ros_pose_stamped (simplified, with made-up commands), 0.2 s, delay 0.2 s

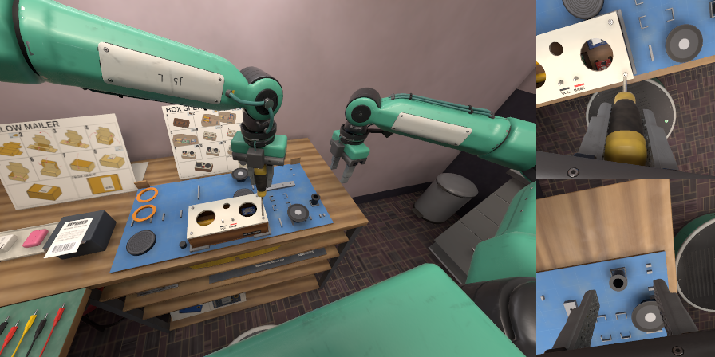R 476 -376 179, 0 0 -100, -100 8 0, 55. L 452 -117 247, 0 -1 -100, -50 -87 1, 29. Base. Camera 133 -28 575, 68 -23 -70, -31 -95 0
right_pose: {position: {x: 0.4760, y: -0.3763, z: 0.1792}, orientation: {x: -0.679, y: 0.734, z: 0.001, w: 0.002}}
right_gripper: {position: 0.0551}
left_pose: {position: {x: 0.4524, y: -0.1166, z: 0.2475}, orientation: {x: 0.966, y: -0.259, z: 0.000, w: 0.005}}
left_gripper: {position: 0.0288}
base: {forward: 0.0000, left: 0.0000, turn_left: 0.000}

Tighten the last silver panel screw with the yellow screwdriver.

right_pose: {position: {x: 0.4760, y: -0.3764, z: 0.1793}, orientation: {x: -0.679, y: 0.734, z: 0.001, w: 0.003}}
left_pose: {position: {x: 0.4526, y: -0.1173, z: 0.2470}, orientation: {x: 0.981, y: 0.193, z: 0.004, w: 0.003}}
left_gripper: {position: 0.0005}
